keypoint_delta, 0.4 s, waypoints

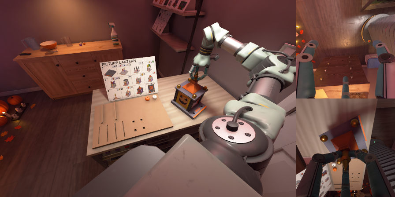R 299 389 564, 0 100 -1, -28 -1 -96, 20, tips 0 -19 146, 16 8 146, -15 9 146. L -567 366 -187, 0 100 0, 76 0 64, 142, tips 0 82 147, 71 -41 147, -71 -41 147. Base. Head -40 46. Camera 643, 0 72 70, 100 0 0

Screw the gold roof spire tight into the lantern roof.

R500500499513500467483500534t500512494i484490490m515493491 L500500499 B500500501
